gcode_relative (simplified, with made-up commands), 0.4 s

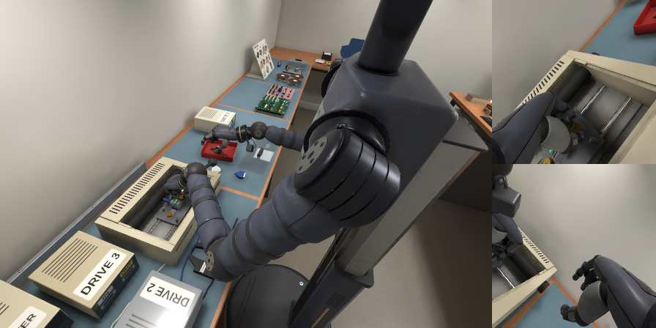R 503 -229 180, 56 10 -82, 77 31 56, 32, tips 15 15 124, 15 79 125, 6 43 74, -10 41 66, -21 39 59. L 524 -29 62, 0 0 -100, -96 28 0, 6, tips 15 -31 124, 18 -58 126, 6 -45 69, -10 -42 62, -22 -41 56. Base. Camera 130 491 764, 21 -74 -63, -93 -35 10

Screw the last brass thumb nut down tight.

T1 G91 G1 X0.0 Y0.0 Z0.0 A0.0 B0.0 C0.0 S32.0
T2 G91 G1 X0.0 Y0.0 Z0.0 A0.0 B0.0 C0.0 S0.0
T2 M100 (thumb) -0.2 -3.0 1.2
T2 M100 (index) 1.1 1.9 1.0
